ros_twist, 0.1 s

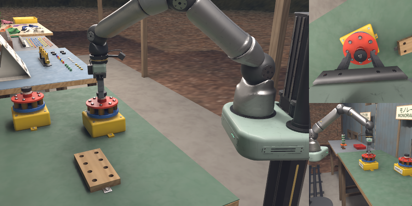R 614 -101 156, 0 0 -100, -12 99 0, 60. Base. Camera 434 1013 527, -3 -94 -35, -100 3 0

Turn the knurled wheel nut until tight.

twist: {linear: {x: -0.010, y: 0.001, z: 0.129}, angular: {x: 0.00, y: 0.00, z: 0.00}}
gripper: {position: 0.060}
cmd_vel: {linear: {x: 0.000, y: 0.000}, angular: {z: 0.00}}
